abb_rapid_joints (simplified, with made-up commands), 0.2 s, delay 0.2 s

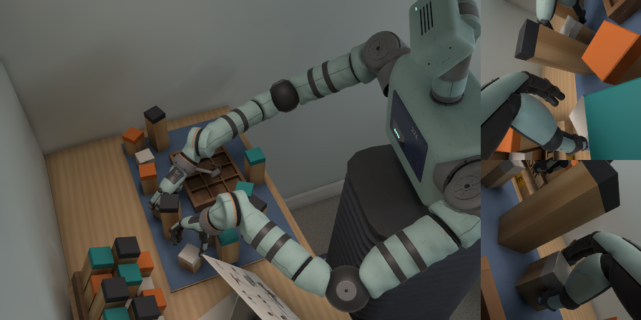R joints 56 28 -36 65 59 -41 -5, 696 -109 52, 37 5 -93, 68 66 31, 43, tips 13 10 105, 18 66 105, 3 66 105. L joints 64 27 -45 79 54 -78 28, 641 61 92, 23 25 -94, -74 67 0, 57, tips 13 -5 104, 18 -75 105, 3 -75 105. Torso joints 213. Base. Camera 641 716 1144, -12 -65 -75, -98 18 1
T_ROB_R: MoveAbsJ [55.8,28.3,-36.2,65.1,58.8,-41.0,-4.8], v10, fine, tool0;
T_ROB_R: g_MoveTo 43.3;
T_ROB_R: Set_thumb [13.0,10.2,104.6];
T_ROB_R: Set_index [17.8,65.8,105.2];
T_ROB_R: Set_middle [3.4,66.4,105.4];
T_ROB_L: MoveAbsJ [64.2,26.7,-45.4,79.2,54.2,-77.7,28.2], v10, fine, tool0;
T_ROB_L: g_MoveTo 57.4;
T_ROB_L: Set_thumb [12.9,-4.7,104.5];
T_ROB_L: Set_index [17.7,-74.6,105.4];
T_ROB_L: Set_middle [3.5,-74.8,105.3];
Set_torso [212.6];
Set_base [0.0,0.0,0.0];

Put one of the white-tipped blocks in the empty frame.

T_ROB_R: MoveAbsJ [53.9,31.3,-33.0,74.8,53.1,-49.4,8.0], v200, fine, tool0;
T_ROB_R: g_MoveTo 26.0;
T_ROB_R: Set_thumb [15.2,41.7,96.6];
T_ROB_R: Set_index [16.7,46.7,101.2];
T_ROB_R: Set_middle [3.2,53.3,102.0];
T_ROB_L: MoveAbsJ [64.1,26.8,-45.4,79.3,54.1,-77.8,28.3], v10, fine, tool0;
T_ROB_L: g_MoveTo 57.3;
T_ROB_L: Set_thumb [12.9,-4.4,104.5];
T_ROB_L: Set_index [17.7,-74.8,105.5];
T_ROB_L: Set_middle [3.4,-74.4,105.3];
Set_base [0.0,-0.1,0.0];
